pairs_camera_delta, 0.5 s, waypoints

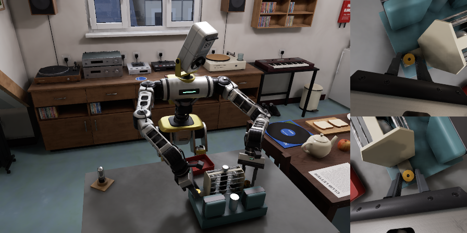R 90 314 1078, 49 77 41, 1 47 -88, 32. L 319 289 1136, -17 98 -1, -94 -16 29, 34. Base. Camera 856, 1 -88 -47

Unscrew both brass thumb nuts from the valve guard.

R: position x=+1 y=+0 z=+1 rotation rx=-0.8 ry=+34.0 rz=+18.0 grip=+1 | L: position x=+2 y=+0 z=-2 rotation rx=-0.4 ry=+34.2 rz=+17.9 grip=-2 | base forward=+0 left=+0 turn_left=+0.0
